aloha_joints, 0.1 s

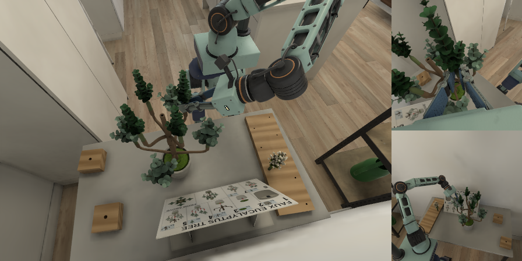R joints -45 50 -73 101 -8 68 100, 408 -231 410, -40 -72 -58, -87 49 -1, 12. Torso joints 410. Base. Camera 756 -263 843, -51 8 -86, 21 98 -3
[-0.789, 0.876, -1.282, 1.758, -0.133, 1.188, 1.738, 0.08, 0.410, 0.000, 0.000, 0.000]

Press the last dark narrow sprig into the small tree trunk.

[-0.776, 0.891, -1.263, 1.764, -0.119, 1.169, 1.745, 0.00, 0.410, 0.000, 0.000, 0.000]
